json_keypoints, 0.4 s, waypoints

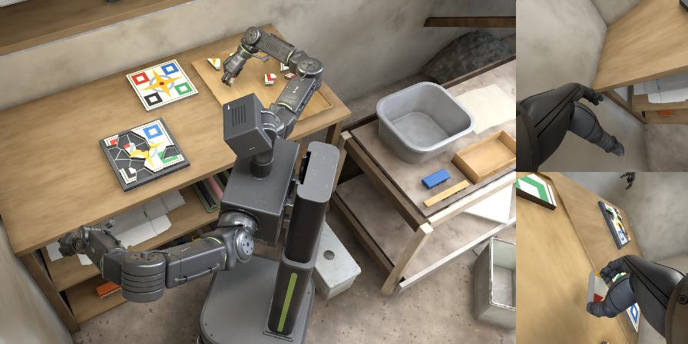R 313 -613 67, 23 -12 -96, 47 88 0, 40, tips 13 12 104, 20 66 105, 6 64 105, -9 35 47, -18 35 43. L 519 269 110, 0 -1 -100, -98 18 0, 79, tips 13 7 104, 20 -85 106, 5 -85 105, -8 -34 55, -18 -33 50. Base. Camera -92 844 1492, 10 -59 -80, -97 -25 6
{"right": {"points": [284.5, -598.7, 182.7, 298.5, -639.7, 66.8, 326.7, -586.3, 67.1], "thumb": [12.9, 12.0, 104.4], "index": [19.8, 65.8, 105.3], "middle": [5.6, 64.1, 105.1], "ring": [-8.6, 35.3, 47.1], "little": [-18.3, 35.5, 42.8]}, "left": {"points": [518.7, 269.5, 230.4, 469.8, 277.4, 110.4, 567.3, 259.8, 110.5], "thumb": [13.0, 6.9, 104.4], "index": [19.7, -84.7, 105.6], "middle": [5.5, -84.9, 105.4], "ring": [-8.2, -33.9, 55.5], "little": [-17.6, -33.3, 50.0]}, "base": [0.0, 0.0, 0.000]}

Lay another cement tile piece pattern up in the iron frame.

{"right": {"points": [354.1, -492.2, 184.0, 378.5, -521.9, 68.0, 389.8, -477.3, 68.1], "thumb": [13.9, 28.0, 101.6], "index": [19.7, 57.6, 104.2], "middle": [5.3, 55.8, 103.1], "ring": [-8.7, 35.5, 46.9], "little": [-18.0, 35.5, 42.7]}, "left": {"points": [518.7, 269.1, 230.6, 469.8, 277.1, 110.6, 567.2, 259.5, 110.6], "thumb": [12.9, 7.4, 104.3], "index": [19.6, -83.8, 105.6], "middle": [5.5, -84.7, 105.4], "ring": [-8.2, -33.9, 55.8], "little": [-18.2, -33.4, 49.3]}}
